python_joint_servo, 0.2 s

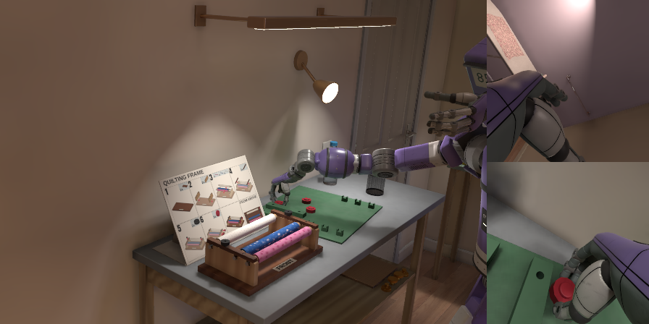R joints 65 43 -34 46 26 -63 47, 587 -534 23, 0 1 -100, 64 -77 -1, 32, tips 15 22 124, 24 69 125, 6 69 125, -10 40 65. L joints 34 123 24 132 -112 69 1, 407 301 589, 96 -27 0, -26 -93 28, 96, tips 15 12 123, 21 -106 124, 4 -106 125, -13 -107 122. Torso joints 516. Base. Camera 917 1402 805, -9 -95 -30, -100 8 4
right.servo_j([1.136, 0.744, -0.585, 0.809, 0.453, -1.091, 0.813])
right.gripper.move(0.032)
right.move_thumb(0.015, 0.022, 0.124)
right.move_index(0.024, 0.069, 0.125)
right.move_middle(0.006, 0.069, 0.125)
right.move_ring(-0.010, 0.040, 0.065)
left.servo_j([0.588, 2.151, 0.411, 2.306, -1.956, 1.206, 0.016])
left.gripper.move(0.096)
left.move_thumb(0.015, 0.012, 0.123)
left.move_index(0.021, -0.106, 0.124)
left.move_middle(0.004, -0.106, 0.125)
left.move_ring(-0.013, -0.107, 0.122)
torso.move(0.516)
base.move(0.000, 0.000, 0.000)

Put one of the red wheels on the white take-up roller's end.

right.gripper.move(0.015)
right.move_thumb(0.016, 0.038, 0.120)
right.move_index(0.022, 0.061, 0.123)
right.move_middle(0.006, 0.063, 0.122)
right.move_ring(-0.010, 0.040, 0.063)
